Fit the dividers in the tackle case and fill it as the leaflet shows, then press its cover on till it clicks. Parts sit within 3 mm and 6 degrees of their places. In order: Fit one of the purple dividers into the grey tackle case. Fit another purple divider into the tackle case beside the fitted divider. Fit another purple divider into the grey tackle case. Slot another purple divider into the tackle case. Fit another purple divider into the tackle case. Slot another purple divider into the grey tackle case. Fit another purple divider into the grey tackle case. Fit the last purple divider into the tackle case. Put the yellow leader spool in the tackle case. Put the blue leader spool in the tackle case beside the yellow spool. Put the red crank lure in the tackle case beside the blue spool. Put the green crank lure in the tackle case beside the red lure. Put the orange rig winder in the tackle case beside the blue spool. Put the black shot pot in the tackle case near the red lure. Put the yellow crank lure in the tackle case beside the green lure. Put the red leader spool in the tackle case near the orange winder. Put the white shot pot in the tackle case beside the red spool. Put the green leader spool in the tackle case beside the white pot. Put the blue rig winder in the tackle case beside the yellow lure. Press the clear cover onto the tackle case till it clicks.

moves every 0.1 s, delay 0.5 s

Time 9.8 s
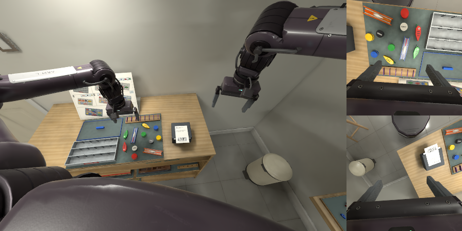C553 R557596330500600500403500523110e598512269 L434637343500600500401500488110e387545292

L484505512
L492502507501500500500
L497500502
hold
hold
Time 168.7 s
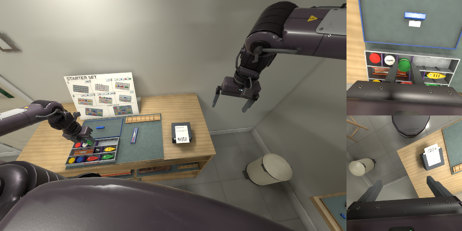C553 R557596330500600500403500523110e598512269 L378664323500600500599500512030e373554260

L501509499
L501505498
L501501499500500500510
L501499499500500500508
hold
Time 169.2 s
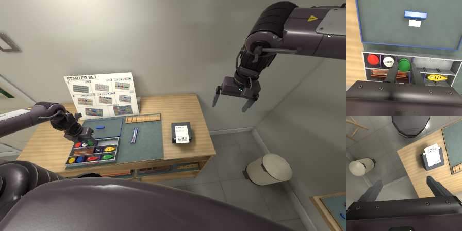C553 R557596330500600500403500523110e598512269 L378667323500600500599500512030e373554262

hold
hold
hold
hold
hold
L502497499
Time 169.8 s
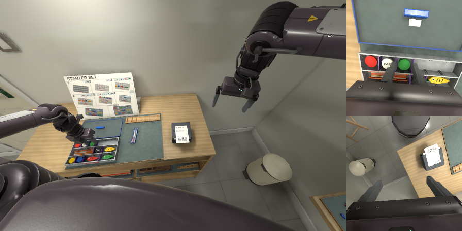C553 R557596330500600500403500523110e598512269 L378670323500600500599500512040e374555263

L505494500
L513490502500501500500
L521489504500502500497
L530490507500502500500
L540493510500502500500
L548496513500503500500
L554498514500503500497
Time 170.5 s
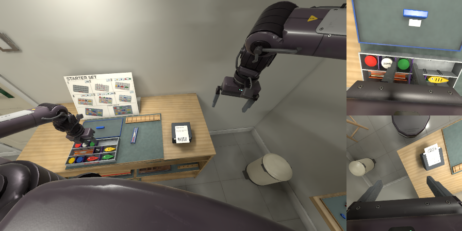C553 R557596330500600500403500523110e598512269 L378669323500600500599500512038e374555263

L557500514500503500500e514501538
L557501514500503500497e520501542
L553501514501503500500
L549502511500503500497
L540502509500502499500
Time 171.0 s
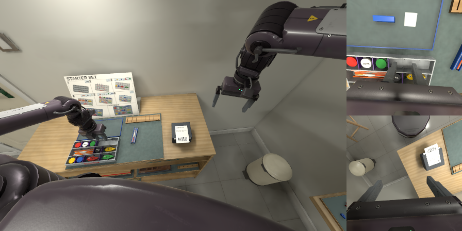C553 R557596330500600500403500523110e598512269 L397665329500600500600500508035e375555270

L531502508500502499497
L521502504
L513501502500501500497
hold
L502499499501500500500
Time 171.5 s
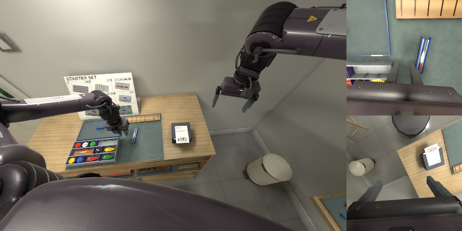C553 R557596330500600500403500523110e598512268 L426666337499600500600501502026e385557289

hold
hold
L500504499
L500508499
L500510499
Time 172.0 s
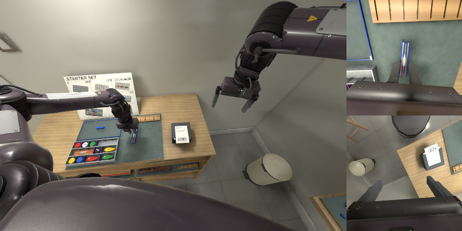C553 R557596330500600500403500523110e598512268 L437667339500600499600500499020e391558296

L500510499
L501509499
L500508498500500500494
L500505498
hold
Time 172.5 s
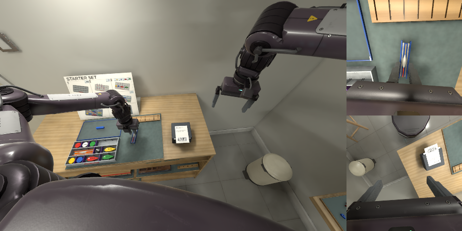C553 R557596330500600500403500523110e598512269 L437669340500600500600500500020e391559297

hold
L501500499500500500495
hold
L501500499500500500497
hold
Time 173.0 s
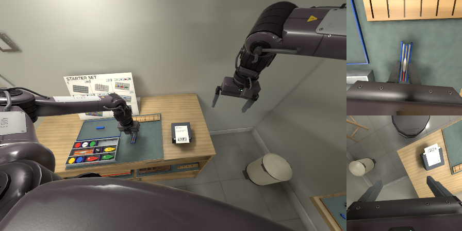C553 R557596330500600500403500523110e598512269 L436674340500600500600500500019e392561298

L501499499
L501494499
L501487499500500500497e499493500
L499480498500499500500e497491498
L497477497500496500500e494490495
L493479495500489500500e492495491
L487484494500483500500e490498488
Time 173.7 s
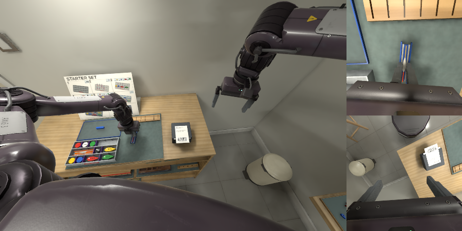C553 R557596330500600500403500523110e598512269 L437674340500600500600500500010e392561298

L480492492500475500500e489499486
L476498489500468500500e488499484
L470499488500461500500
L467499486500457500500
L466500485500455501500
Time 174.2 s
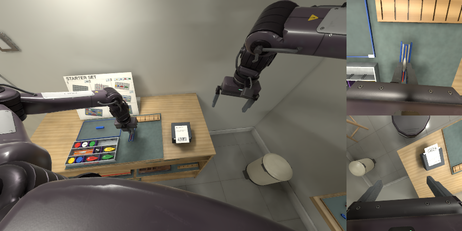C553 R557596330500600500403500523110e598512268 L435664339500600500600500508010e388557294

L466501486500455501500
L468502487500457500500
L471502488500461500500
L476503489500468500500
L482503492500475500500
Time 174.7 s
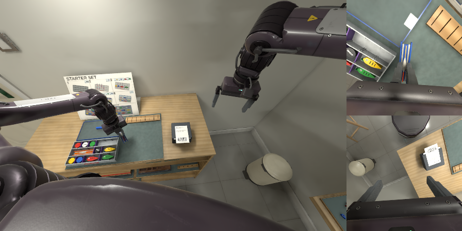C553 R557596330500600500403500523110e598512268 L420662333501600500574500567010e380556282

L488502494500484501500
L493500496500491501500
L497500498500496500500
hold
L501499498500500500500
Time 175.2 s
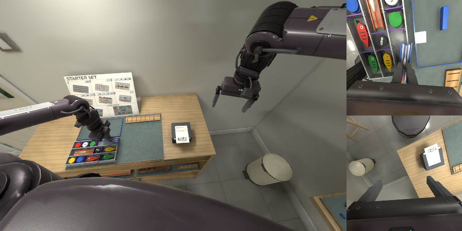C553 R557596330500600500403500523110e598512269 L403664327500600500506500600010e375555270

hold
L501500499
L501504499
L501508498
L501510498
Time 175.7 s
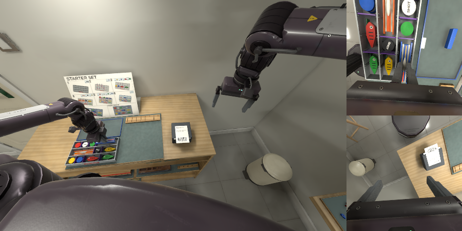C553 R557596330500600500403500523110e598512269 L399665326500600500489500599010e375555268

L501510499
L501510499
L501510498
hold
L500501499
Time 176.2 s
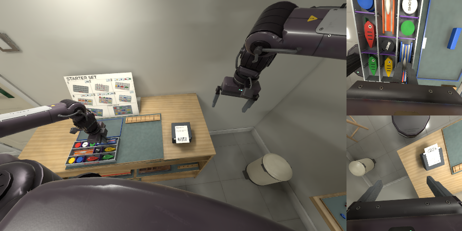C553 R557596330500600500403500523110e598512269 L399668325500600500489500599010e375555269

hold
hold
L501499499500500500505
hold
hold
